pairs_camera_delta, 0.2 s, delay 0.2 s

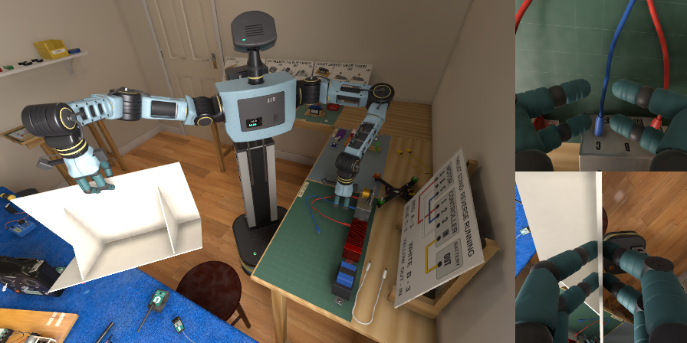R -423 41 663, 3 67 74, -29 -70 65, 0, tips 19 -6 130, 19 6 130, -19 6 130, -19 -6 130. L 358 142 1018, 12 79 60, 42 -59 69, 16, tips 19 16 110, 19 -16 109, -19 -16 109, -19 16 109. Base. Camera 800, -8 -78 -62

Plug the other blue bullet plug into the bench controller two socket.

R: position x=+0 y=-1 z=+0 thumb thumb_x=+0 thumb_y=+26 thumb_z=-16 index index_x=+0 index_y=-39 index_z=-39 middle middle_x=+0 middle_y=-40 middle_z=-43 ring ring_x=+0 ring_y=+40 ring_z=-38 | L: position x=-42 y=-13 z=-27 rotation rx=+1.8 ry=+11.0 rz=+9.8 grip=-1 thumb thumb_x=+0 thumb_y=+0 thumb_z=+0 index index_x=+0 index_y=-1 index_z=+0 middle middle_x=+0 middle_y=-1 middle_z=+0 ring ring_x=+0 ring_y=+0 ring_z=+0 | base forward=+0 left=+0 turn_left=+0.0
